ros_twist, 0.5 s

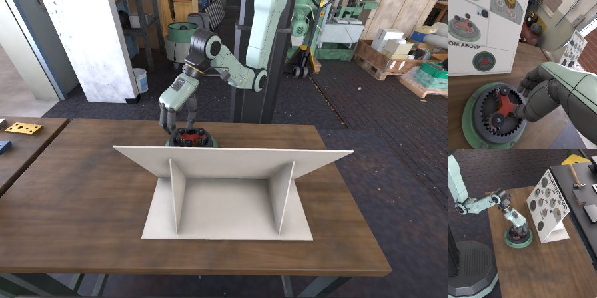R 470 -260 93, 0 0 -100, 75 -66 0, 33, tips 19 30 149, 31 83 150, 8 82 150, -13 49 80. Base. Camera 1006 -88 511, -74 -5 -68, -9 99 4

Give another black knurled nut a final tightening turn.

twist: {linear: {x: 0.028, y: 0.020, z: 0.000}, angular: {x: 0.01, y: 0.00, z: 0.67}}
gripper: {position: 0.033}
thumb: {thumb_x: 0.000, thumb_y: 0.000, thumb_z: 0.000}
index: {index_x: 0.000, index_y: 0.000, index_z: 0.000}
middle: {middle_x: 0.000, middle_y: 0.000, middle_z: 0.000}
ring: {ring_x: 0.000, ring_y: 0.000, ring_z: 0.000}
cmd_vel: {linear: {x: 0.000, y: 0.000}, angular: {z: 0.000}}
